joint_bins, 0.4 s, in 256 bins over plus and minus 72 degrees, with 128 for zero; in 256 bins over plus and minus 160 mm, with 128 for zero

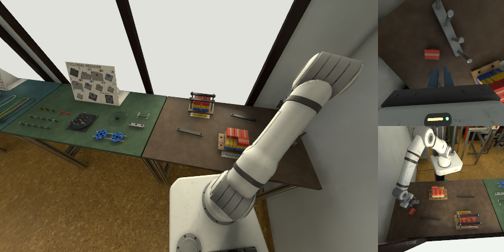R joints 48 41 86 0 53 -98, 468 -452 147, 0 0 -100, -77 64 0, 12. Torso joints 568. Base. Camera -2 144 741, 61 -5 -79, -9 -100 0

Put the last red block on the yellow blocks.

129 144 118 129 123 136 152 128 128 128 128
